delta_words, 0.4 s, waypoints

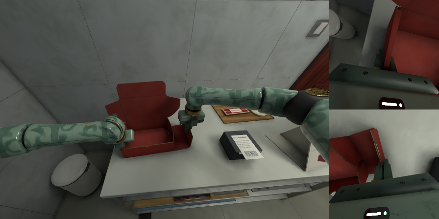R 118 454 360, -3 100 -2, 99 3 14, 2. L -198 494 318, -7 92 38, 99 1 15, 9. Base. Head -4 41. Camera 1315, 0 66 75, 100 0 0

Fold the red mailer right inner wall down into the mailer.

R left 6 up 12 away 1 tipaway 1 tipright 3 close 2 L down 13 away 1 tipaway 1 tipleft 1 close 1 B500500501 E499500
